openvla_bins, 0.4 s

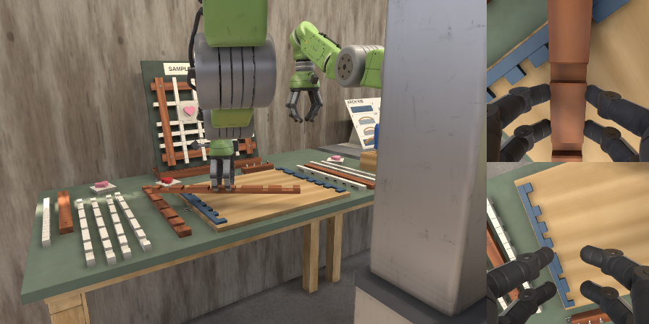R 201 -147 1054, 3 97 23, -97 8 -22, 23, tips 18 -20 146, 18 19 147, -18 19 147, -18 -19 147. L -58 70 940, 3 98 20, 12 -20 97, 26, tips 18 21 146, 18 -21 146, -18 -21 146, -18 21 146. Base. Camera 1210, -3 -97 -24

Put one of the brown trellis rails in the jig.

137 120 138 128 130 129 46 128 128 128 128 128 128 128 128 128 128 128 128 214 125 133 122 44 105 22 128 128 128 128 128 128 128 128 128 128 128 128 128 128 128
